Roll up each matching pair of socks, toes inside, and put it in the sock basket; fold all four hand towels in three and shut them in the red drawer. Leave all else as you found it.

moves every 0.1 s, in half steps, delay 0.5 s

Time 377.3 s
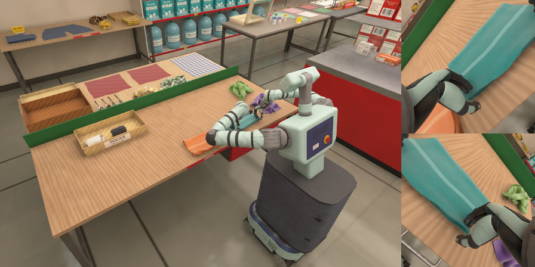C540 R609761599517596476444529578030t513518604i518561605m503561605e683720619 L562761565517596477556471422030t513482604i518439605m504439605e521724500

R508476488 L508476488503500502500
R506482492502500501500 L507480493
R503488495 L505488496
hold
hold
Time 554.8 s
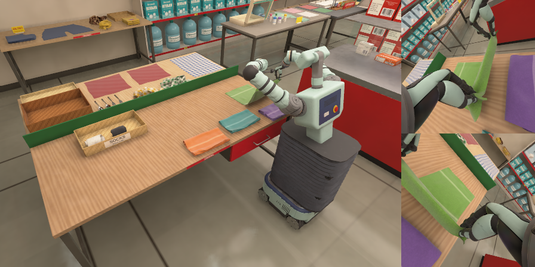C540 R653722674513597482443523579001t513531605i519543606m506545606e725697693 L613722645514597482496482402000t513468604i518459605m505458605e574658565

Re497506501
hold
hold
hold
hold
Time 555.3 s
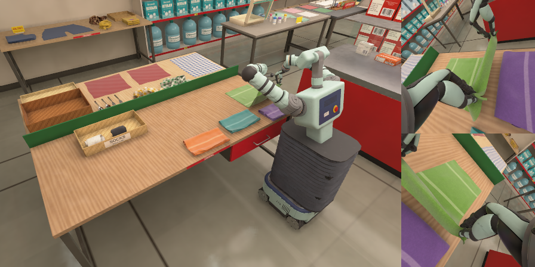C540 R655730671517596476444529577001t512531605i519543606m506545606e726702693 L615729642517596476496477403000t513468604i518459605m505458605e573660567

R501498498 L501500496498500499500
R500506500498500499500 L499506497497500498500
R497516501495500497500 L498514499496498499500
R495524504494500494500 L496524499492496497500
R493532507493500493500 L493530500491496496500
R490536510490500493500 L491534503489496495500
R488536514488500492500e486546495 L491536506487494494500
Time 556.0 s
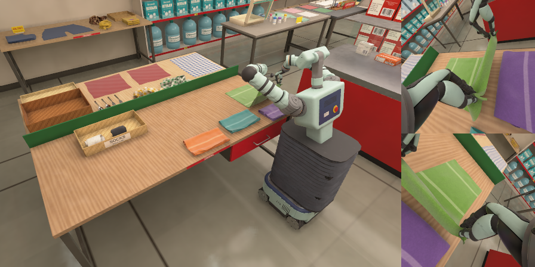C540 R655730671517596476444529577001t512531605i519543606m506545606e726703693 L615730642518595476496476403000t513468604i518459605m505458605e573660567

R485536519490500493500 L488534511490496493500
R484532523492500494500 L486532517492500494500
R482530526490500493500 L482530524492500494500
R479528531490500493500 L479528527490500493500
R478528533492500494500 L477528530490500493500
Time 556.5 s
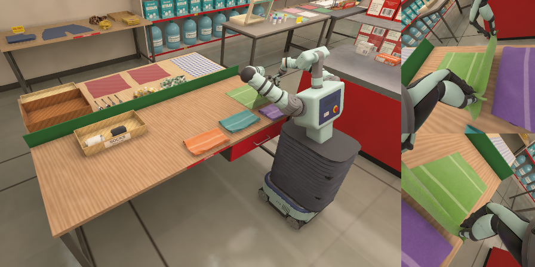C540 R653738672522593470446537575001t512531605i518543606m506545606e724708693 L613737642522593469497469405000t513468604i518459605m505458605e572664571

R479528531493500496500 L477528530492500494500
R481528528495500497500 L481528528495500497500
R482528526497500498500e475534488 L482530526497500498500
R482530526498500499500e473536486 L480530525
R482530526498500499500e473530486 L482530524498498499500
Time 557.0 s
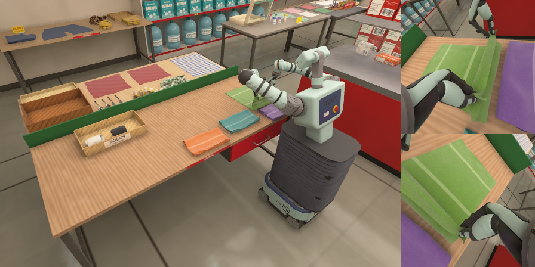C540 R648748679529587461449549571001t512531605i518543606m506544606e719717692 L609746648528587461496460408000t513468604i518459605m505458605e571672579

R483528525498500499500e473526486 L483528522498498499500
R487524523498500499500 L485524519498500499500
R492518516 L490518515
R493510510500500500500 L493510510500500500500
R497502505 L495504504
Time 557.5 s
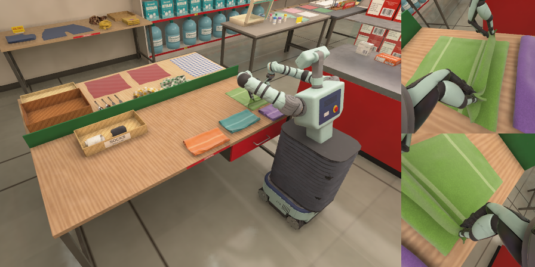C540 R642756687532584456451555568001t512530605i518543606m506544606e712724689 L603755656532584456494455411000t513468604i518459605m505458605e571681587

R500498500
hold
hold
R502496501502500501500m499488493 L501496498501498503500t504469483i496522488
R502496501503500502500t503525488i498487493m498493496 L500496500501496506500t503478489i498513493m499504496
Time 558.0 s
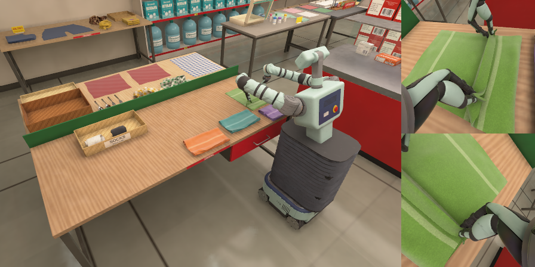C540 R638763693533582454452557567001t512530605i518543606m506544606e708729687 L600762661533582454494453412000t513468604i518459605m505458605e573688592

R500496500505500503500t501505497i499505500m499506499 L497496501503496507500t501496497i499496499m499492499
R500496500505500503500t501491499i500514500m501513500 L498498499504496505500t500510500i500485501m499486500
R500496500505500503500t501488499i500517500m501513500 L498498499504496505500t501513500i500483500m500487500
R500496500505500503500t500486500i500514499m501513501 L498496499503496507500t501515501i500484499m500487500
R500496500503500502500t500493500i500506499m501506500 L500496500503496507500t500507500i500493499m500494500e507492507
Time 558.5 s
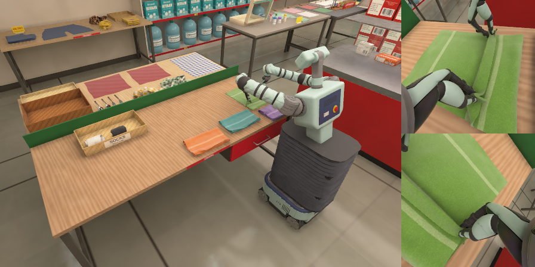C540 R638763693533583455451556567001t512530605i518543606m504544606e708729686 L599762661533583455495454412000t513468604i518459605m505458605e573688592

R500496500503500502500t500498500i500500499 L500496500502496504500i500499500m500498501
R500498500505500503500i500498500m500499500 L499496502502494504500t500499500
R500498500505500503500 L497498501503496507500m500501500
L499496497502498504500
L502496497
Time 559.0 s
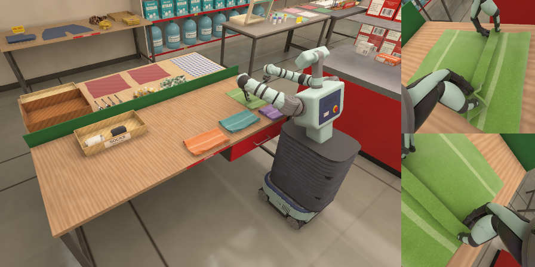C540 R637763694530586458450552569024t513522604i518559606m503557605e709730686 L598762662530586458501456410023t513478604i518442605m504443605e573686592

hold
hold
L501494496502498504500
L503490492507496507500
L505486489512492511500
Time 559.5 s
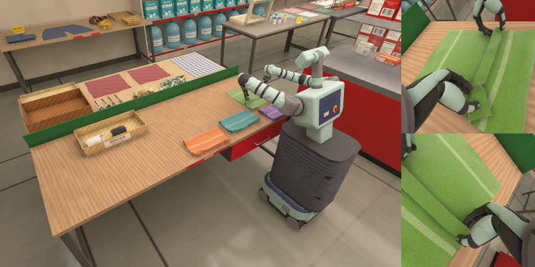C540 R637764694528588461449548571027t513519604i518559605m503559605e709730686 L598762663528588461506458409027t513480604i518441605m504441605e574683592

L507486486513490513500
R501496498502500501500 L507486483516488516500
R501496498 L507486483518488517500
L508488481517488518500
L510490482517488518500e516470498
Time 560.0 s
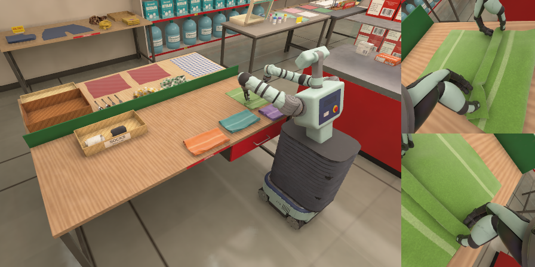C540 R637764694528588461449548571027t513519604i518559605m503559605e709730686 L598762662526590465510462408026t513480604i518441605m504441605e574681591

L510494485518488517500e501494496
L508496484519488518500e488510492
R501498498502500501500 L508500484522490517500
R501496498 L509504487523492516500
L512508486523492516500
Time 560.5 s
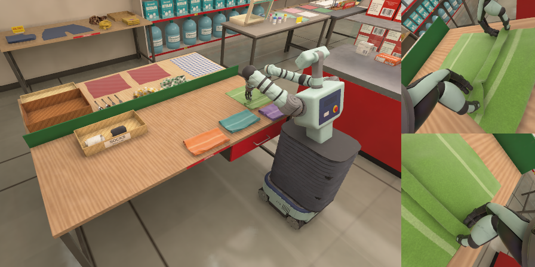C540 R637764694528588462448547571027t513519604i518559605m503559605e709731686 L599759658514597482525479406026t513480604i518441605m504441605e578668587

L512510486523492516500
L508510488523494516500
R501496498502500501500 L506508492523494513500
R500496500505500503500 L501504496516492508500
R499496502507500507500 L493500503509492504500
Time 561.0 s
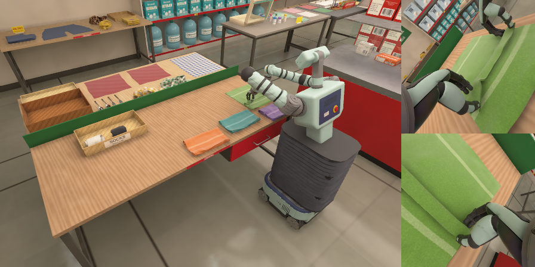C540 R637764694528588462448547572027t513519604i518559605m503559605e710731686 L601760655499600502536502407026t513480604i518441605m504441605e575670585

R497496505510500510500 L481500514503492502500
R494496508513500509500 L473498523502492501500e504502508
R492498512513500509500 L467498528501492498500e504504508
R492498512512500508500 L465498530501492498500e503506507
R492498512512500508500 L467498528501492498500
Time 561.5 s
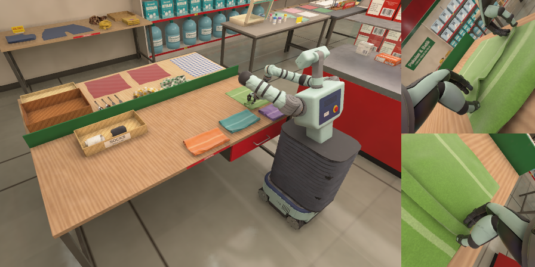C540 R637764695526590464447544573027t513519604i518559605m503559605e710731686 L601762654486597519541523412026t513480604i518441605m504441605e573677587

R490496510512500508500 L470496523501492498500
R492498509512500508500 L471500521501492498500
R493496510512500508500 L470498523503494499500
R492498512510500507500e497514493 L472498524503494499500
R492498512510500507500 L472498524503494499500
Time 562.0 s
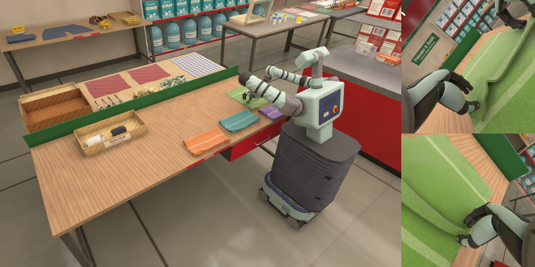C540 R634764699518595475444531577027t513519604i518559605m503559605e711734686 L593763661485597520547524415026t513480604i518441605m504441605e573678588

R492498512510500507500 L474498524503494499500e507508514
R491496513512500508500 L477496523501494498500
R489490517510500507500 L479490524495494497500
R488482518510500507500 L482484526492496494500
R487472520509500508500 L486476527490500493500
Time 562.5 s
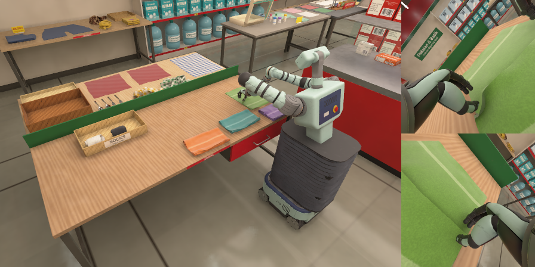C540 R631764702512598484442520579027t513519604i518559605m503559605e712736685 L584763668486597520553524419026t513480604i518441605m504441605e573680589

R487468520507500507500 L490470525488500492500
R487468520507500504500 L493468524487500491500
R484472520505500503500 L493472522487500491500
R485474519505500503500 L493476517488500492500
R489478517505500503500 L495478514491500492500e516496516
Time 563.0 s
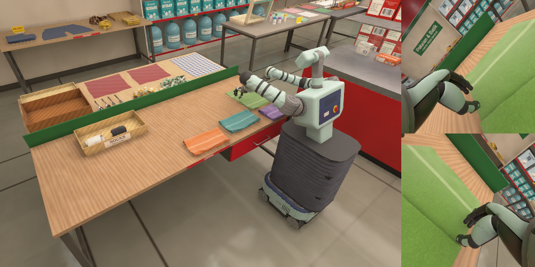C540 R628762707505600494441508581027t513519604i518559605m503559605e711737684 L578762675489598515558519421026t513480604i518441605m504441605e575680592

R491482513 L498480511493500493500
R494486508503500502500 L501484506495500497500
R498492503 L500492500
L500496500498500499500
hold
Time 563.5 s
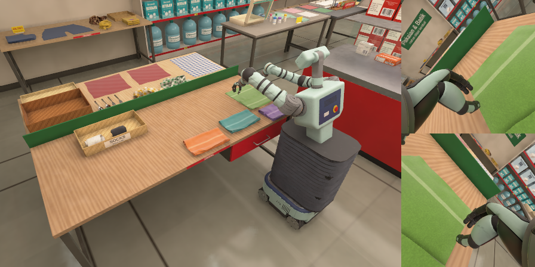C540 R623755714501600498441502581027t513519604i518559605m503559605e708733685 L576755681497600503559504419026t513480604i518441605m504441605e580676596

hold
R497496505t500497500i500504500m500504500 L498498503t500503500i500496500m500497500
R488498514t500494500i500507500m500507500 L489498512t500507500i500493500m500493500
R481500521 L484500520
R478504526 L480504525
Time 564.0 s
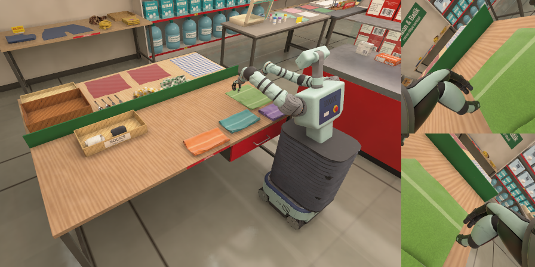C540 R622753716500600500441500581027t513519604i518559605m503559605e706731685 L576753683500600500559499419026t513480604i518441605m504441605e582675597

R478508529t500498500 L478510529
R477512530 L478514529
R478516529 L479516527
R482518524 L482518524
R485520519 L485522519
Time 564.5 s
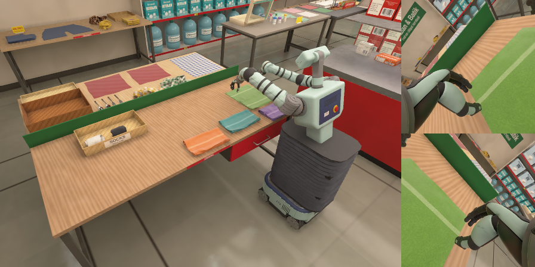C540 R618754720500600500441500581038t513515604i518565605m503565605e703729684 L573754687501600499559499419038t513486604i518435605m504435605e582678599

R488524514 L488524514
R493520510 L493522510
R497514505 L498516506
R502506501 L500506500
hold
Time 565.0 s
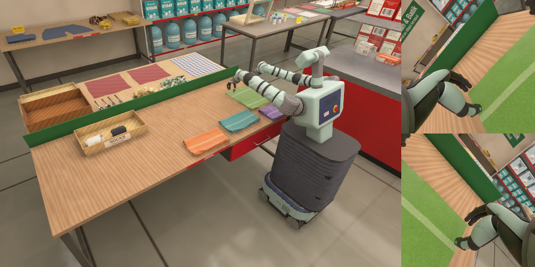C540 R612759728500600500441501581040t513513604i518566605m503566605e695726682 L567759695501600499559499419040t513487604i518435605m504434605e584688605

R502496497
hold
hold
hold
R502494497
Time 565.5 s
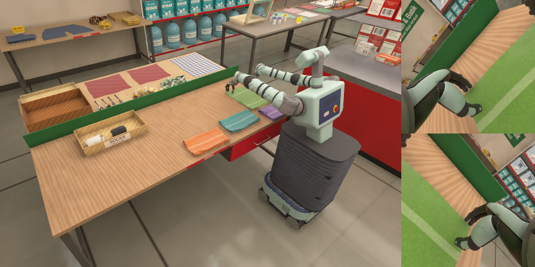C540 R610764730500600500441500581040t513513604i518566605m503566605e692726680 L565764697500600500559499419040t513487604i518435605m504434605e586695608

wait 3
R503498495 L502498497
R502500497 L502502497
R502502497 L502506497
R502504497 L502510497
R502504497 L503512495
R502506497 L502512494
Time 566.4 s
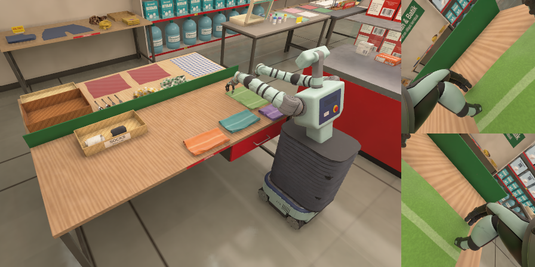C540 R610764730500600500441500581040t513513604i518566605m503566605e692726680 L565764697500600500559500419040t513487604i518435605m504434605e586695608

R502508497 L501510496
L501510496
R501500498
R500502500 L501506496
R500502500 Lt500500501
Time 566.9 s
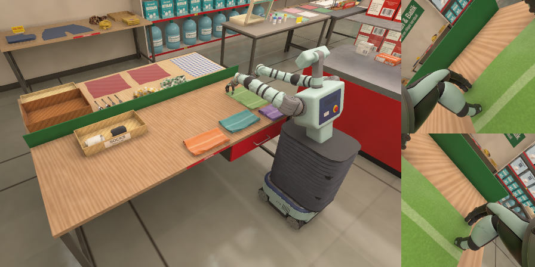C540 R610766730500600500441500581040t513513604i518566605m503566605e692727680 L565767697500600500559499419040t513487604i518435605m504434605e586697608

R501502498 Lm499500501
hold
R501502498
L501506496
Rt500500501 Lm500501501
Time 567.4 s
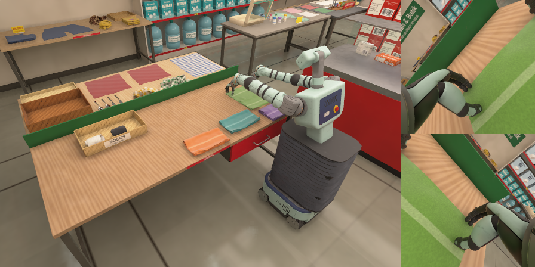C540 R610767730500600500441500581040t513513604i518566605m503565605e691727679 L565768697500600500559500419040t513487604i518434605m504434605e586698608

Rm500501501
R502502497t500505500i500495500m500496500 Lt500495500i500505500m500505500
R503502495 L502504494m500506500
R503502495t500505500m500495500 L503504492i500505500
R504500493t500505500i500496500m500495500 L503504492t500494500i500505500m500505500
R504502493i500496500m500496500 L504504493500500500500i500505500m500505500
R504502493t501505500i500496500m500495500 L504504493t500494500i500505500m500505500
R506502494t501505500i500496500m500496500 L503504492t500493499i500505500m500505500
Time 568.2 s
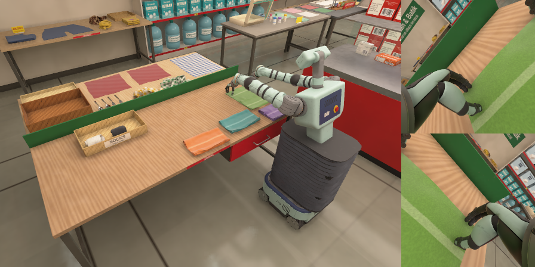C540 R610767730500600500441500581038t512514605i518564605m503564605e691727679 L565768697500600500559500419037t513486605i517436605m503436606e586698608

R506502494t501505500i500496500m500496500 L503504492t500493499i500505500m500505500
Rt500505500i500496500m500496500 L504502493i500505500m500505500
R503502495t500505500i500496500m500496500 L504504493t500495500i500506500m500505500
R504502493t500505499i500496500m500496500 L503504492t500496500i500506500m500505500
R506502494t501506499i500496500m500496500 L503504492t500496500i500506500m500505500
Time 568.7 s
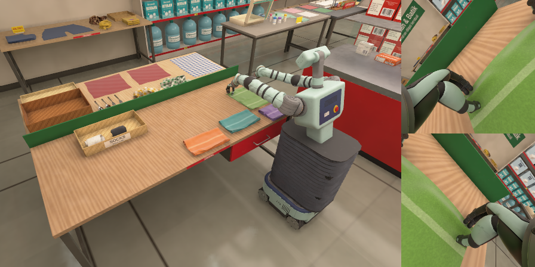C540 R611767729500600500441500581026t512520605i518558605m503557605e693729680 L566768696500600500559500419025t513480605i517443605m503443605e586697608

R506502494t501506500i500495500m500496500 L504504493t500495500i500506500m500505500
Rt501504500i500495500m500496500 L504504493t500495500i500506500m500505500
R503500495t500504500i500495500m500496500 L504504491t500495500i500507499m500505500
R504502493t500506500i500494500m500495500 L504504491t500494500i500508498m500506500
R506502494i500493500m500495500 L504506493t500493499i500504499m500506499
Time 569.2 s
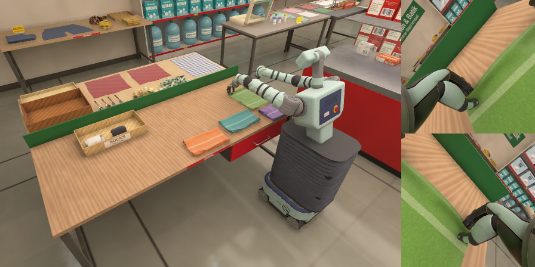C540 R612767728500600500441500581015t512525604i518553605m503552605e694730680 L567768695500600500559500419011t513474605i517450606m503450605e585695607

Rt500507499i500492499m500494499 L503504495t500497499
Rt500508499i500492498m500494499 Lt501484495i499512496m501506497
Rt500504499i500497499m500493499 Lt503472488i498520491m501510494
Rt501510497i499492497m500497498 Lt504464481i497525487m501512493
Rt502523491i498484494m501492496
